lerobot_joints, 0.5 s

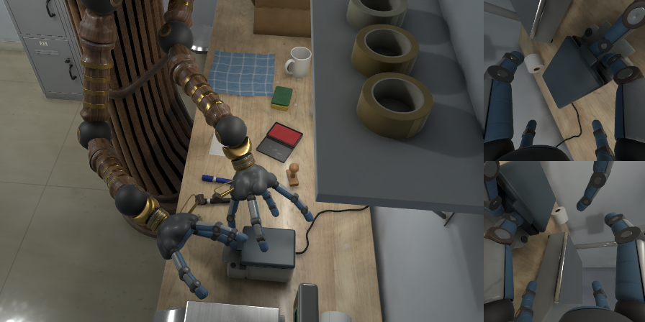R joints 92 23 -57 103 -124 48 -153, 719 -645 140, 96 -3 -28, 11 -87 49, 195, tips 0 -110 179, 109 0 179, 0 109 179, -109 0 179. L joints -71 67 63 48 -58 -48 57, 769 -471 123, 63 -32 -71, -74 -51 -43, 195, tips 0 105 180, 110 0 179, 0 -110 179, -110 0 179. Torso joints 390. Camera 1006 -1068 1210, -30 54 -78, 86 51 2
{"right_j1.pos": 91.6, "right_j2.pos": 22.8, "right_j3.pos": -56.7, "right_j4.pos": 103.0, "right_j5.pos": -124.3, "right_j6.pos": 48.0, "right_j7.pos": -153.4, "right_grip.pos": 100, "right_thumb_x.pos": 0.0, "right_thumb_y.pos": -110.4, "right_thumb_z.pos": 178.6, "right_index_x.pos": 109.4, "right_index_y.pos": 0.0, "right_index_z.pos": 179.0, "right_middle_x.pos": 0.0, "right_middle_y.pos": 109.4, "right_middle_z.pos": 179.0, "right_ring_x.pos": -109.4, "right_ring_y.pos": 0.0, "right_ring_z.pos": 179.0, "left_j1.pos": -71.3, "left_j2.pos": 66.8, "left_j3.pos": 62.9, "left_j4.pos": 48.0, "left_j5.pos": -57.7, "left_j6.pos": -47.8, "left_j7.pos": 56.5, "left_grip.pos": 100, "left_thumb_x.pos": 0.0, "left_thumb_y.pos": 104.8, "left_thumb_z.pos": 180.1, "left_index_x.pos": 109.8, "left_index_y.pos": 0.0, "left_index_z.pos": 178.8, "left_middle_x.pos": 0.0, "left_middle_y.pos": -109.8, "left_middle_z.pos": 178.8, "left_ring_x.pos": -109.8, "left_ring_y.pos": 0.0, "left_ring_z.pos": 178.8, "t1.pos": 389.9}

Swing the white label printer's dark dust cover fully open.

{"right_j1.pos": 89.8, "right_j2.pos": 24.9, "right_j3.pos": -55.7, "right_j4.pos": 104.2, "right_j5.pos": -125.8, "right_j6.pos": 48.8, "right_j7.pos": -149.0, "right_grip.pos": 100, "right_thumb_x.pos": 0.0, "right_thumb_y.pos": -109.6, "right_thumb_z.pos": 178.9, "right_index_x.pos": 109.4, "right_index_y.pos": 0.0, "right_index_z.pos": 179.0, "right_middle_x.pos": 0.0, "right_middle_y.pos": 109.4, "right_middle_z.pos": 179.0, "right_ring_x.pos": -109.4, "right_ring_y.pos": 0.0, "right_ring_z.pos": 179.0, "left_j1.pos": -70.8, "left_j2.pos": 64.5, "left_j3.pos": 60.0, "left_j4.pos": 44.7, "left_j5.pos": -64.0, "left_j6.pos": -45.1, "left_j7.pos": 61.9, "left_grip.pos": 100, "left_thumb_x.pos": 0.0, "left_thumb_y.pos": 115.8, "left_thumb_z.pos": 176.6, "left_index_x.pos": 109.9, "left_index_y.pos": 0.0, "left_index_z.pos": 178.8, "left_middle_x.pos": 0.0, "left_middle_y.pos": -109.9, "left_middle_z.pos": 178.8, "left_ring_x.pos": -109.9, "left_ring_y.pos": 0.0, "left_ring_z.pos": 178.8, "t1.pos": 388.1}
